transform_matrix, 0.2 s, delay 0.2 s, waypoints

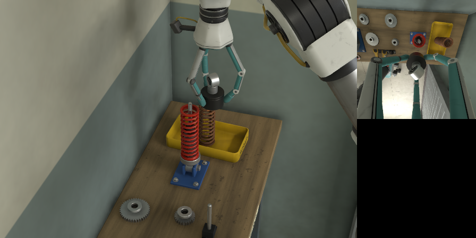R 541 -388 265, 0 0 -100, -27 -96 0, 47, tips 0 -30 198, 25 15 199, -26 15 199. Base. Camera 59 599 1068, 39 -68 -62, -87 -49 -1
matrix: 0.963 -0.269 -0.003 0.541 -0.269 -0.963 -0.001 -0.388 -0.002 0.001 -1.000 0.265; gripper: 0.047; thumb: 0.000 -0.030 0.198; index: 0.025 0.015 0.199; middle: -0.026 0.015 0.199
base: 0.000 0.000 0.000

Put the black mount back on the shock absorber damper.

matrix: 0.997 0.077 0.005 0.567 0.077 -0.997 0.004 -0.386 0.005 -0.003 -1.000 0.270; gripper: 0.032; thumb: 0.000 -0.004 0.191; index: -0.007 -0.004 0.186; middle: 0.007 -0.006 0.185
